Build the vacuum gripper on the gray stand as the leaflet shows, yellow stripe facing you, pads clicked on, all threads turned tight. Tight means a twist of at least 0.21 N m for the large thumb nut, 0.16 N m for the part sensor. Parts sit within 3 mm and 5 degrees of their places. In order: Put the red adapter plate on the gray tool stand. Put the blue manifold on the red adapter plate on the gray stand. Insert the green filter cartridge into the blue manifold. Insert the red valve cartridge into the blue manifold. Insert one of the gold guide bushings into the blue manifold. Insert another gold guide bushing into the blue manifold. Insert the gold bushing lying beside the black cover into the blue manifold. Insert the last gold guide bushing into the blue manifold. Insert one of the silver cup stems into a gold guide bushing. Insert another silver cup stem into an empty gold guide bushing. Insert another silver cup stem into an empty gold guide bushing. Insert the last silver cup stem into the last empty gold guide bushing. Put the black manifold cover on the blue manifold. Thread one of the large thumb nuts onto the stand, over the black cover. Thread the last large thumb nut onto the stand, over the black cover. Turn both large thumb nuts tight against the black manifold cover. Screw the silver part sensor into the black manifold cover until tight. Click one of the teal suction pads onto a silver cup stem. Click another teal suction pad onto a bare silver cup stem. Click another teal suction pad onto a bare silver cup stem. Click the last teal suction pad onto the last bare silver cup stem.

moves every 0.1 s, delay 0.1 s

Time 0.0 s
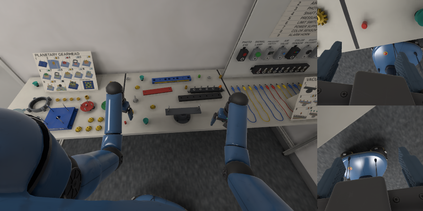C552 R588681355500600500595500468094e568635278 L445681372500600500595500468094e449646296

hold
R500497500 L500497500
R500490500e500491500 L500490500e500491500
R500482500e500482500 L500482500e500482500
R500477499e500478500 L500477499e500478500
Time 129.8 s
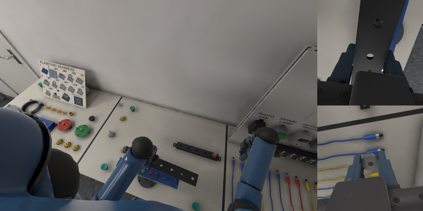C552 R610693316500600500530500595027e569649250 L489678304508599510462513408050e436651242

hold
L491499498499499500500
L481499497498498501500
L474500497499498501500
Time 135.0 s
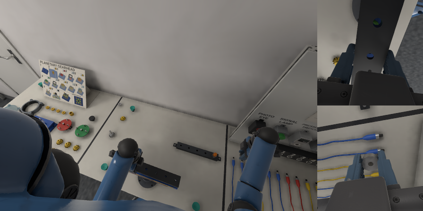C552 R610693316500600500530500595027e568649250 L470688302501600500468500405050e438648231

L500492500
hold
hold
hold
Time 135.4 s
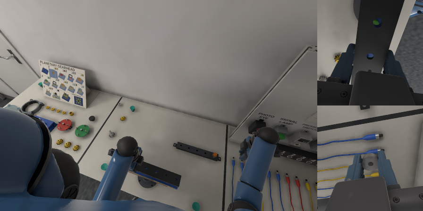C552 R610693316500600500530500595027e568649250 L470685302501600500468500405050e439648231

L500500499
L500501499499500497500
L501502500499500496500
L501502500499500497500
L500502499499500497500
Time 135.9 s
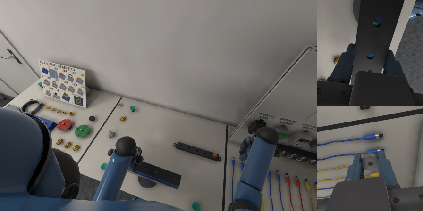C552 R610693316500600500530500595027e568649250 L470687302505600499468500405050e440648230

L500503500
L500504500
L500504499
L500504499
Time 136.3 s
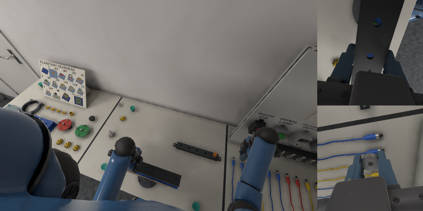C552 R610693316500600500530500595027e568649249 L470689302506600498468500405050e440648229

L500504500
L500505500
L500505499
L500504499
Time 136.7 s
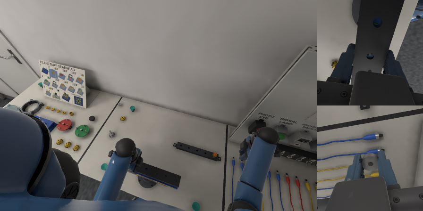C552 R610693316500600500530500595027e568649249 L470691302506600498468500405050e440648229

L501504499
L501504500
L500504500
L500504500
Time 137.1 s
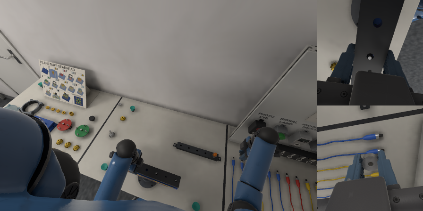C552 R610693316500600500530500595027e568649250 L470694302506600498468500405050e440648228

L500504499
L500504499
L500504500
L500504500
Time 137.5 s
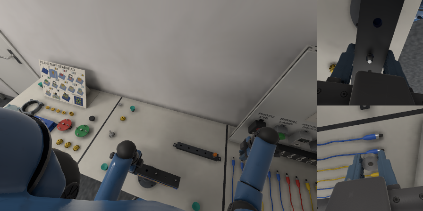C552 R610693316500600500530500595027e568649250 L470696302506600498468500405050e439647228

L500505500
L500505499
L501504500
L501504500
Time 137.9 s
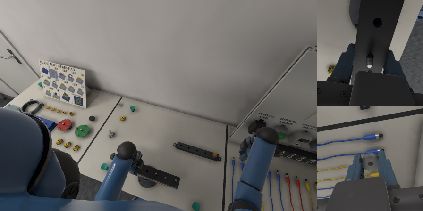C552 R610693316500600500530500595027e568649249 L470699302506600498468500405050e439647228

L500504500500500500516
L500502499
hold
hold
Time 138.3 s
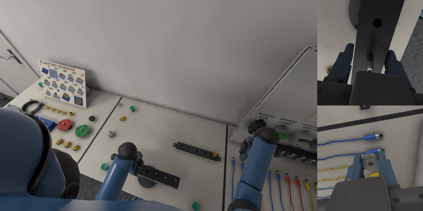C552 R610693316500600500530500595027e568649250 L470700302506600498468500405066e439647228

L500500500
hold
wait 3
L498489501500498500500
L495478503500495500484
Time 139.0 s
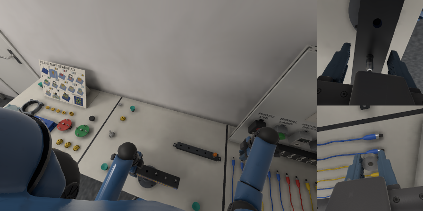C552 R610693316500600500530500595027e568649250 L470698302506600498469500405066e440647228

L487473509499490501500
L478472516500486501500
L473477520503485500500
L470484523506485501500
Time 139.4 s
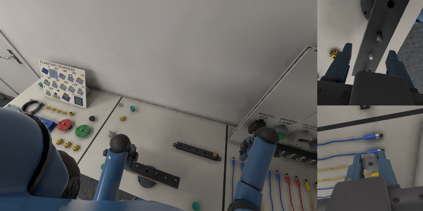C552 R610693316500600500530500595027e568649250 L461687308506600501487502401050e447649231

L467489525506485502500
L464492526505484502500
L462496527504484502500
L461499527503484502500
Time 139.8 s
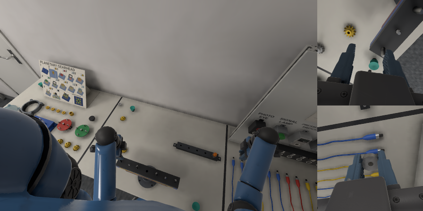C552 R610693316500600500530500595027e568649250 L446683320503599510511510401050e453651239

L461501528502483501500
L461503528500483501500
L461505526499483501500
L463507525497483500500
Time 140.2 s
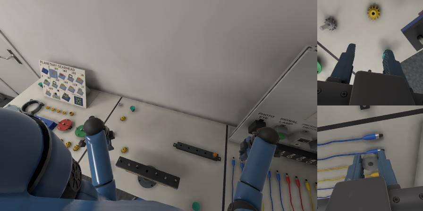C552 R610693316500600500530500595027e568649249 L429684332499599511536511407050e453653254

L465509524496483499500
L465511523495484499500
L467512522494485499500
L469513521494485498500
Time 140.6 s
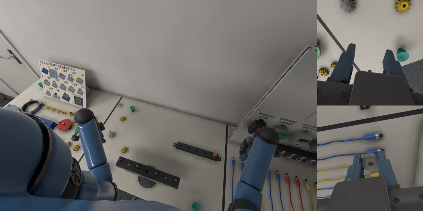C552 R610693316500600500530500595027e568649250 L413689342500600503558502419050e446653271

L469517521497485499500
L471520520500485501500
L479518515501488501500
L488514508501492501500
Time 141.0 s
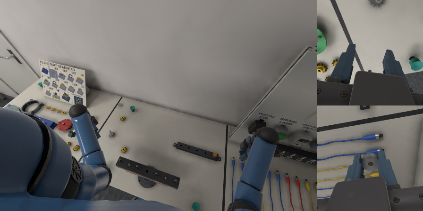C552 R610693316500600500530500595027e569649249 L401697350501600500574499433050e439650281

L495508503
L499502501
hold
hold
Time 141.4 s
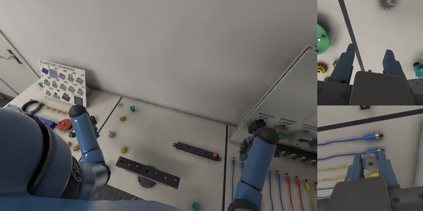C552 R610693316500600500530500595027e568649250 L400699352500600500576500435050e438650282

hold
B499503496
B497508490
B494514483
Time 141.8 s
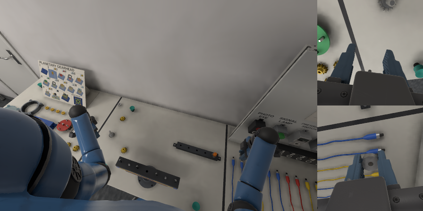C552 R610693316500600500530500595027e568649249 L400699351500600500576500435050e438650281

B492519477
B491524470
B489529464
B487533458
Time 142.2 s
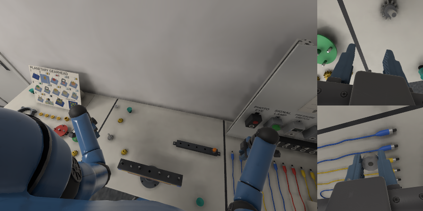C552 R610693316500600500530500595027e568649250 L400699352500600501576500435050e438650282

B486537454
B486540450
B485543447
B484545444
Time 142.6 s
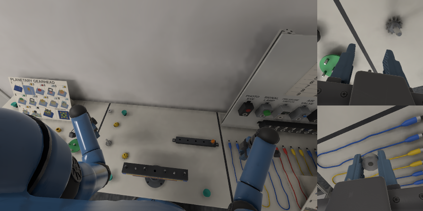C552 R610693316500600500530500595027e568649250 L400699352500600501576500435050e438650282

B483547442
B483547442
B483547442
B483546443
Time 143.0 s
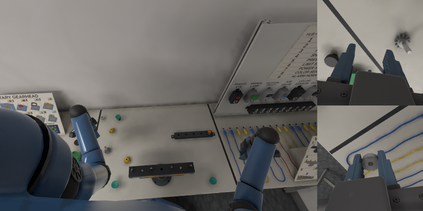C552 R610693316500600500530500595027e569649250 L400699352500600501576500435050e439650282

B484545444
B485542447
B486539451
B486536455
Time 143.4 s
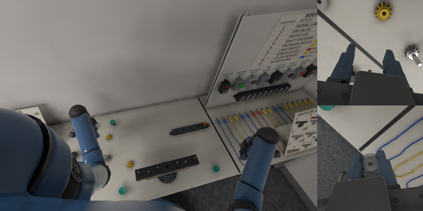C552 R611693316500600500530500595027e569649250 L400699352500600500576500435050e439650282

B488532460
B489527465
B491523472
B493518478
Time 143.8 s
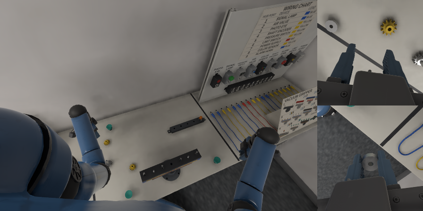C552 R611693316500600500530500595027e569649250 L400699352500600500576500435050e439650282

B495512484
B497506491
hold
hold
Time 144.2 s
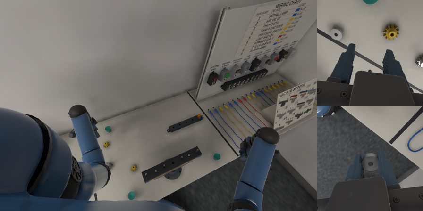C552 R611693316500600500530500595027e569649250 L400700351500600500576500435050e439650282

hold
hold
hold
hold
